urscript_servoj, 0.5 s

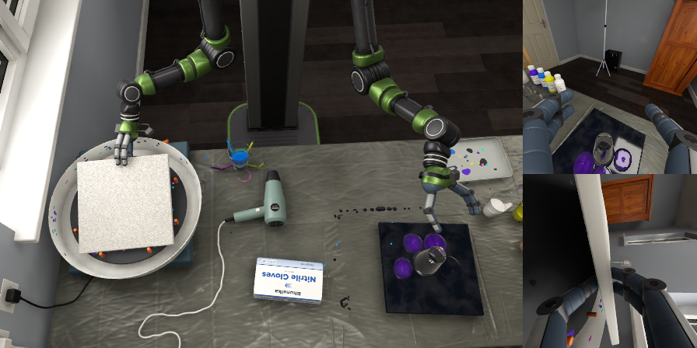R joints 59 -8 108 33 -73 -54, 460 -532 178, 98 -14 -13, 13 0 99, 11, tips 0 -21 145, 12 7 146, -12 8 146. L joints 23 24 94 49 -59 59, 772 431 354, 87 36 -34, 38 -92 0, 100, tips 0 59 145, 12 -58 147, -12 -58 147. Torso joints 652. Camera 1154 -87 1469, -44 1 -90, 5 100 -1
servoj([1.0355, -0.1437, 1.8842, 0.5836, -1.2665, -0.9479]) # right
rq_move(234) # right
set_thumb([0.000, -0.021, 0.145]) # right
set_index([0.012, 0.007, 0.146]) # right
set_middle([-0.012, 0.008, 0.146]) # right
servoj([0.3961, 0.4180, 1.6354, 0.8558, -1.0302, 1.0356]) # left
rq_move(54) # left
set_thumb([0.000, 0.059, 0.145]) # left
set_index([0.012, -0.058, 0.147]) # left
set_middle([-0.012, -0.058, 0.147]) # left
set_torso([0.652])

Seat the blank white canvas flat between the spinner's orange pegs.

servoj([0.9954, -0.1223, 1.8898, 0.4526, -1.3321, -0.8862]) # right
rq_move(255) # right
set_thumb([0.000, -0.015, 0.144]) # right
set_index([0.012, 0.001, 0.143]) # right
set_middle([-0.012, 0.000, 0.143]) # right
